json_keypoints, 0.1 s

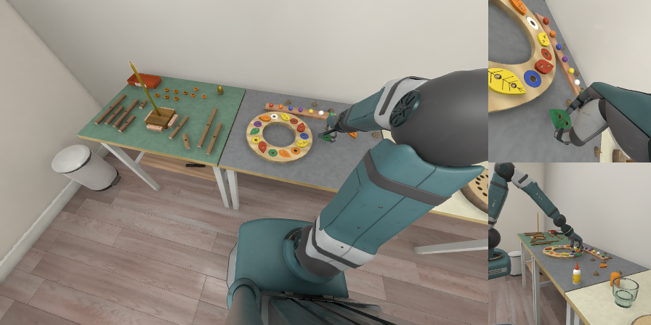R 529 -164 60, 1 -28 -96, 100 2 1, 21, tips 16 20 124, 15 69 125, 7 44 66. Base. Camera 9 178 628, 53 4 -85, 7 -100 0
{"arm": {"points": [527.4, -130.6, 175.5, 508.2, -164.8, 60.3, 549.7, -164.0, 60.6], "thumb": [15.7, 19.8, 124.1], "index": [15.2, 68.6, 125.4], "middle": [6.6, 43.9, 66.4]}, "base": [0.0, 0.0, 0.000]}

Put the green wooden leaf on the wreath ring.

{"arm": {"points": [531.8, -74.1, 180.2, 524.2, -108.8, 64.9, 550.0, -105.4, 65.1], "thumb": [16.5, 26.4, 123.2], "index": [16.2, 61.1, 123.9], "middle": [6.6, 43.9, 66.6]}}
